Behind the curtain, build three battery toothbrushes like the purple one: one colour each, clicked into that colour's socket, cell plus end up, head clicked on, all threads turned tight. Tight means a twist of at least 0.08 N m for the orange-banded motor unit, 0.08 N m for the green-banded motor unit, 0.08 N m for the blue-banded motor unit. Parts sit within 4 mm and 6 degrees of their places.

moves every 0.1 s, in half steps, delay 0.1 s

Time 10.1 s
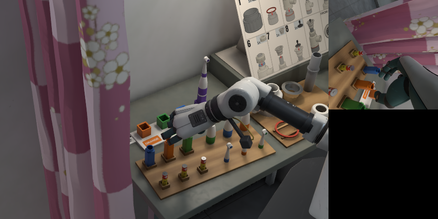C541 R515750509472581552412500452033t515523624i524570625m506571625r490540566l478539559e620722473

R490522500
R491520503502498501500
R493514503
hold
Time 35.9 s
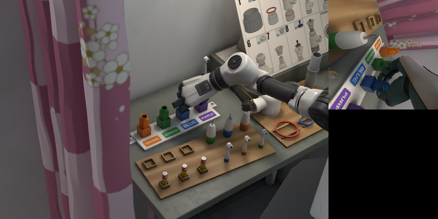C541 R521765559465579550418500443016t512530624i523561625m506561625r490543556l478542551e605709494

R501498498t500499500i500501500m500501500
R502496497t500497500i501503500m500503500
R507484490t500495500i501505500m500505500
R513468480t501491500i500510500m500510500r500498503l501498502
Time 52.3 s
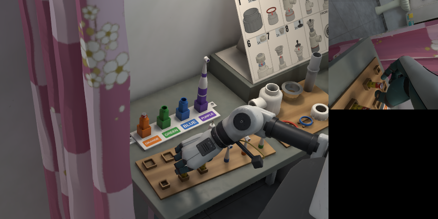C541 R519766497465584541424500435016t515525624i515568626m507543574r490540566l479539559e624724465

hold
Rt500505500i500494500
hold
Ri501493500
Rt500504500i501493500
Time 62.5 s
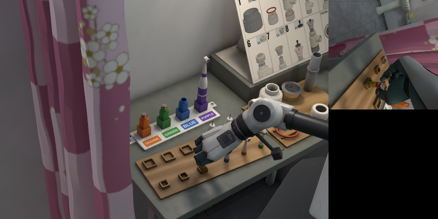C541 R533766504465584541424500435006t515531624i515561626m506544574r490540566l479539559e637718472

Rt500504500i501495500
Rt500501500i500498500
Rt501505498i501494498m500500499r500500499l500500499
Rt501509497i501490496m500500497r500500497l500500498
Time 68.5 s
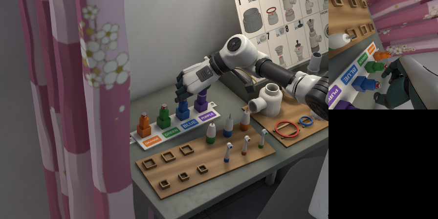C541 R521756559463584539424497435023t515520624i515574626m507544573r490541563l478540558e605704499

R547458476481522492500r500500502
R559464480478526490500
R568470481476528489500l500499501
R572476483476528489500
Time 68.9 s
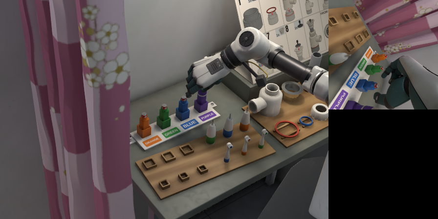C541 R531748554473590534416495447023t515520624i515574626m507544574r490540566l479540559e618704499

R573484484476528489500
R577488487475528488500
R576494488475528488500
R574500490476528489500
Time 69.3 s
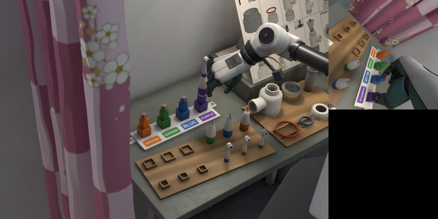C541 R546745551486596523406494465023t515520624i515574626m507544574r490540566l479539560e633698501

R572508491476528489500
R566518492477526487500
R551526493481522489500
R532528495486518493500
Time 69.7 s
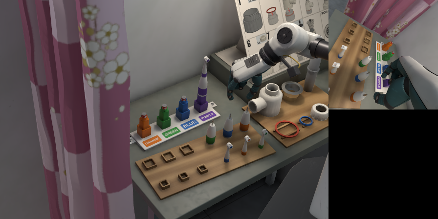C541 R561747548496600508401497485023t515520624i515574626m507544574r490540566l479539560e645690502

R514522497491510496500
hold
hold
R498496499501500498500
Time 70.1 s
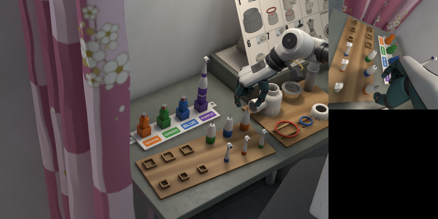C541 R566752548500600500400500493023t515520624i515574626m507544574r490540566l479539560e646690501

hold
hold
R499514497
R497532498499500502500
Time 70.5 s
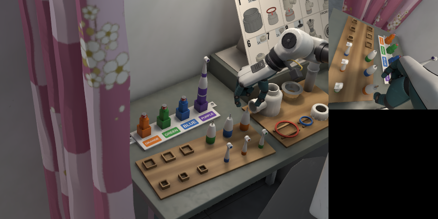C541 R566752548500600500400500493023t515520624i515574626m507544574r490540566l479539560e646690501

R497544498
R497538498
R499532497
R499524497
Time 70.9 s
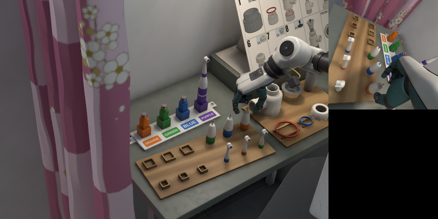C541 R566760548500600500400500493023t515520624i515574626m507544574r490540566l479539560e643696499

R499512497
R499504497
hold
hold
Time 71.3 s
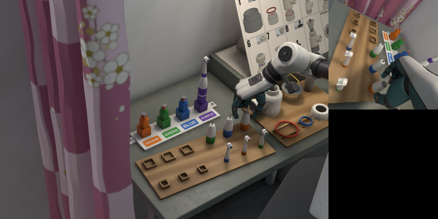C541 R566764548499600500400499493023t515520624i515574626m507544574r490540566l479539560e641698497

hold
Rt500505500i500495500
hold
Rt500505500i500494500
Rt500504500i500494500
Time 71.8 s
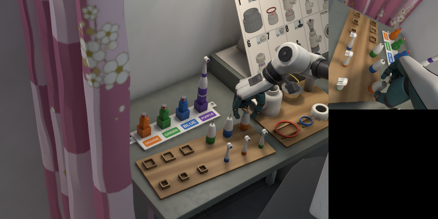C541 R566764548500600500400500493017t515524624i515569626m507544574r490540566l479539560e641698497

Rt500504500i500494500
Rt500504500i500494500
Rt500504500i501494500
Rt499499500i500496500
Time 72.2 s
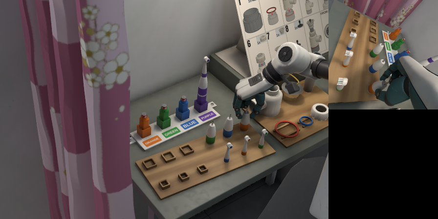C541 R566764548500600500400500493010t515528625i515563626m507544574r490540566l479539560e641698497

Rt500504499i500495498m500500499l500500499
Rt501509497i501492497m500500497r500500498l500501498
Rt502514496i502490496r500500497l501500497
Rt501512497m500500497l501501497
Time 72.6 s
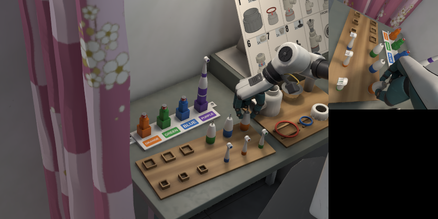C541 R566764548500600500400500493009t515529624i515561625m507544572r490540565l479539558e641698497

R498486499t501512497i502489497m500500497r500500497
R496470499m500500497r500500497l501500498
R489450502m500500497l500500498
R478436504500498500500t501511497m500500497r500500497l500500498
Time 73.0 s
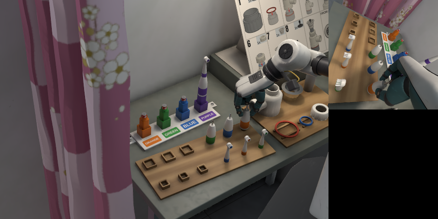C541 R565760548500600500400500493008t515530624i516561626m507544569r491540561l479540555e642697498

R459424506500496500500
R441422501500496500500m500500497r499501497l500501498
R426428496500496500500
R414440488500494500500m500500497l500501498
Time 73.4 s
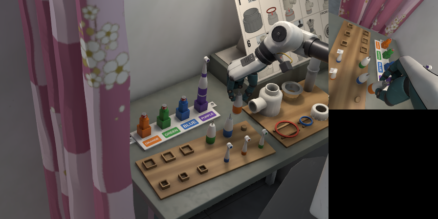C541 R557746549500600500400500491008t515530624i516561626m507544565r490541558l479540553e639693502

R409450482500494500500
R402458477500494500500m500501498r500501499l500501499
R401468474
R401476474502496501500
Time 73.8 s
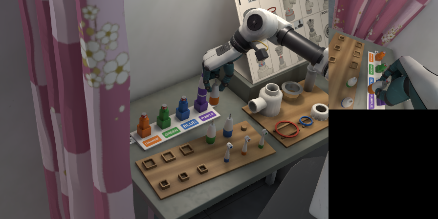C541 R538737546500600500401500487008t515530624i516561626m507545563r490542557l478541551e623698504

R400482473502496501500r500501499
R400488473502494501500
R397494474
R399502475500494500500
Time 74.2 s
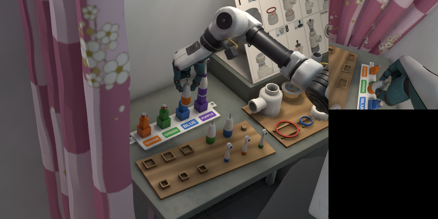C541 R517735542499600500401499484008t515530624i516561626m507545562r490543556l478542551e603701502

R401510479
R405520487502496501500
R418526496502496501500
R445526503
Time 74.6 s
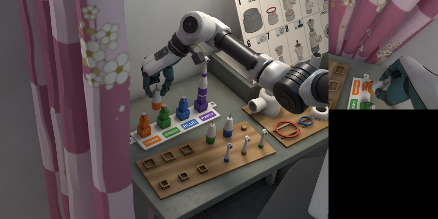C541 R497738539500600500402500481008t515530624i516561626m507545562r490543556l478542551e583698499

R471520507502498501500
R491510503
hold
hold
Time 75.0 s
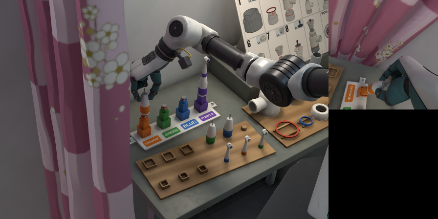C541 R491742540500600500402500479008t515530624i516561626m507545562r490543556l478542551e574693499

Rt502511497i501489496
hold
R501498498499500502500
R502504497499500504500
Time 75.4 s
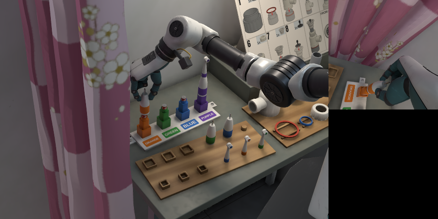C541 R491742540499600500402499479008t516529624i516561625m507545562r490543556l478542551e574693498

R502510497
R502514497
R501514498
R499516497
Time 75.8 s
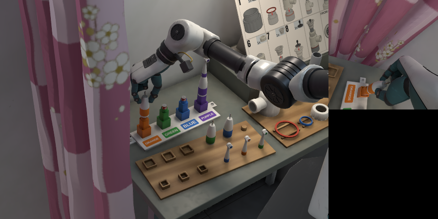C541 R491745540497600500402498479009t516529624i515561625m507545562r490543556l478542551e575694498

R501512496
hold
R502498497
hold
hold
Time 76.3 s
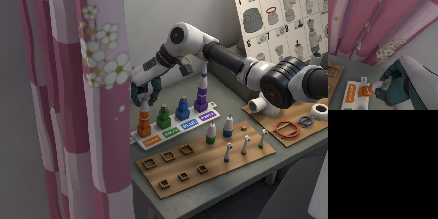C541 R491747540497600500402497479008t516530624i515561625m507545562r490543556l478542551e574694498

Rt500506498i501494498m500500501r500500501l500500501
Rt500496500i500504500m500500502r500499502
Rt498495500i501505500m500500503r500499502l500499502
Rt494497500i506503500r500499502l501499502
Rt489501500i511499500m500500502r500500502l501499502
Rt487505500i513495500m500499502r500500502
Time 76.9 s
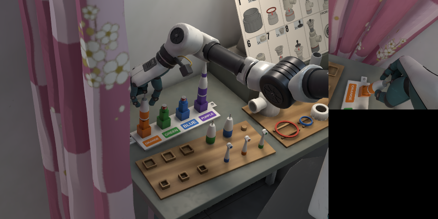C541 R491748540498600500402498479014t514526624i518565625m507545565r490541558l478541553e574694498

Rt491507500i508493500l500500501
Rt499509500i501491499m500500502r500500501l500500501
Rt506511499i495488497r500500501
Rt509513498i493487496
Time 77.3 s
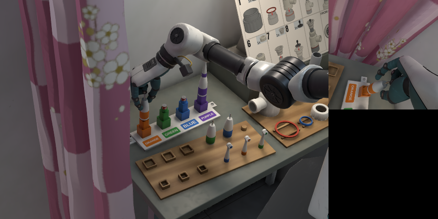C541 R491748540498600500402498479004t502532624i529558625m507544567r490541560l478541555e574694498

Rt511508499i495492497r500500501l500500501
Ri495492497
Rt511508498
Rt511509497i495492496m500500501
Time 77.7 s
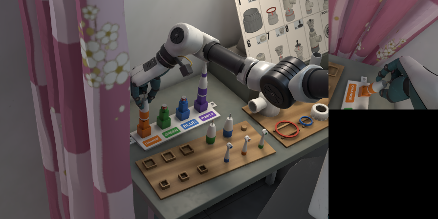C541 R491748540497600500402498479002t505533625i526556625m507545568r490541561l478541556e574694498

Rt512510497i495491496
Ri494490496
Rt511513496i495489496
hold
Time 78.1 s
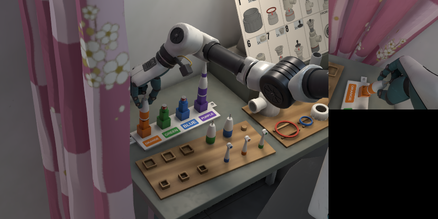C541 R491748540497600500402497479007t511530625i521559626m507545569r490541562l478541556e574694498

Rt508514496i499488496
Rt503500499i498501499
Rt502497499i499504499
Rt501496500i500504500r500500501
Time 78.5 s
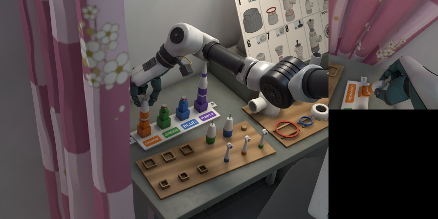C541 R491748540497600500402497479009t517529625i515561626m507545569r490541562l478541556e574694498

Rt496497500i503503500
Rt490500500i509500500
Rt485504500i512496500
Rt487507500i512494500
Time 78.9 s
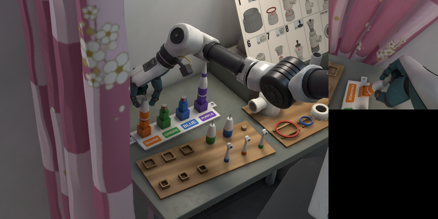C541 R491748540498600500402498479015t513525624i519565625m507545569r490541562l478541556e574694498

Rt495508500i505493500
Rt504511499i498490498
Rt509513498i493487496
Rt511509499i494490497
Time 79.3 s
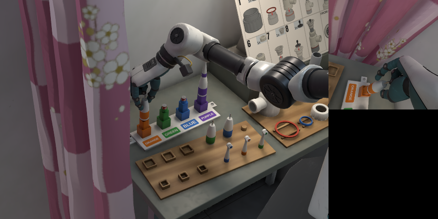C541 R491748540498600500402498479002t503534624i529557625m507545569r490541562l478541556e574694498

hold
Rt511508498i495491496
Ri495491496
Rt511509497i494491496
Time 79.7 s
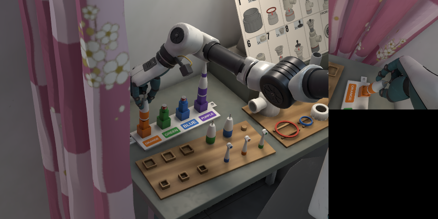C541 R491748540497600500402497479003t505533625i526557626m507545569r490541562l478541556e574694498

Rt512511497i494490496
Rt512512496i495490495
Ri496489496
Rt508514496
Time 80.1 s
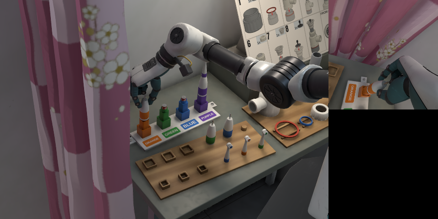C541 R491748540497600500402497479008t512530625i519560626m507545569r490541562l478541556e574694498

Rt504500499i498500500
Rt502498499i499503500
Rt502496499i500504499
Rt499497500i501503500
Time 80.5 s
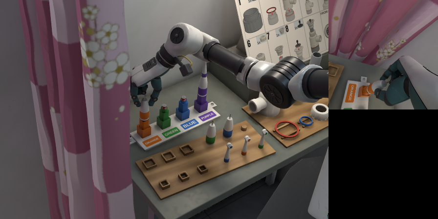C541 R491748540497600500402497479011t517528624i515563626m507545569r490541562l478541556e574694498

Rt492499500i506501500
Rt486503500i511498500
Rt485506500i513494500
Rt491507500i508493500
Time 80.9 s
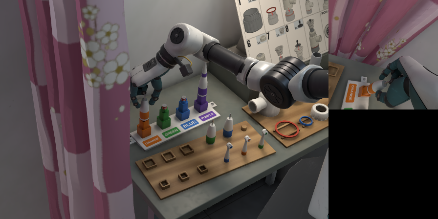C541 R491748540498600500402498479013t510526624i522564626m507545569r490541562l478541556e574694498

Rt501509500i501491499
Rt508512499i495488497
Rt510512498i494488496
Rt511508499i495491497
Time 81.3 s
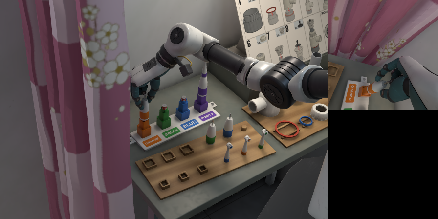C541 R491748540497600500402498479001t503534624i528556625m507545569r490541562l478541556e574694498

Ri495492497
Rt511508498i494492496
R501498496t511509497i494491495
Rt512510496i494491495
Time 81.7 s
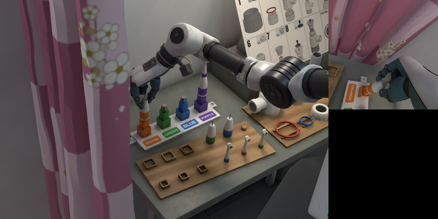C541 R491748540497600500402498479003t506533625i526557626m507545569r490541562l478541556e574694498

Rt512511496i495490496
Ri496489496
Rt509514496i497488496
hold
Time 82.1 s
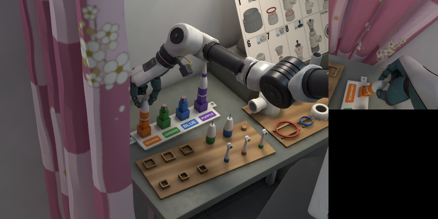C541 R491748540497600500402498479008t513530624i519560625m507545569r490541562l478541556e574694498

Rt503499500i498502500
Rt502496500i500505500
Rt501496500
Rt495498500i504502500
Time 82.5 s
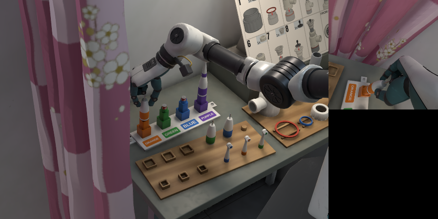C541 R491748540497600500402498479011t517528625i515563625m507545569r490541562l478541556e574694498

R501496498t489501500i510499500
Rt485505500i513495500
Rt489507500i510493500
Rt496508499i503492499
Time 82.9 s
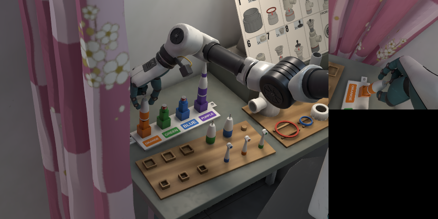C541 R491748540497600500402498479012t507527625i525563626m507545569r490541562l478541556e574694498

Rt505511499i496489498
Rt509512498i493488496
Rt511508499i495491497
hold
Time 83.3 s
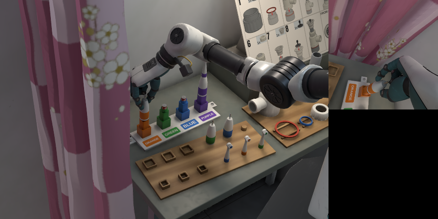C541 R491748540497600500402497479001t503534624i527556625m507545569r490541562l478541556e574694498

Rt511508498i495491496
Rt511509498
Rt512509497i494491496
Rt512511496i495490495
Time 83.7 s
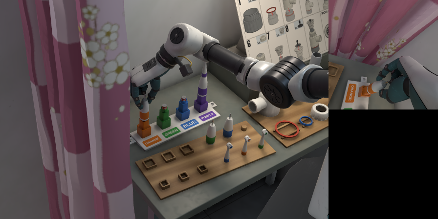C541 R491748540497600500402497479004t506532624i525558626m507545569r490541562l478541556e574694498

Rt512512496i495489495
Ri496488496
Rt508514496
Rt503500500i498500500
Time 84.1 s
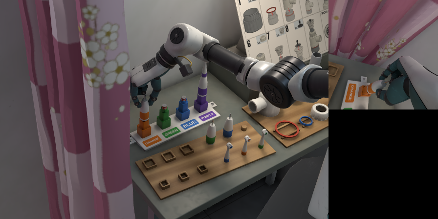C541 R491748540497600500402498479008t515530625i517561626m507545569r490541562l478541556e574694498

Rt501497500i499503500
Rt501496499i499504499
Rt498497499i502503499
Rt492499500i508501500
